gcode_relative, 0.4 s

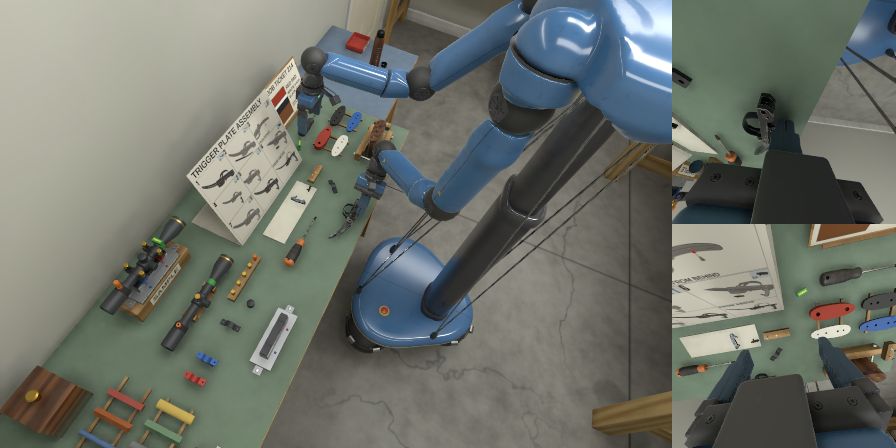R 589 -34 216, 0 0 -100, 0 -100 0, 94. L 323 83 24, 3 47 -88, -100 6 0, 1. Base. Camera 213 897 1150, 12 -54 -84, -91 -39 12

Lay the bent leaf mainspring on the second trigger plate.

T2 G91 G1 X6.1 Y0.4 Z-0.2 A0.0 B0.0 C0.0 S0.0
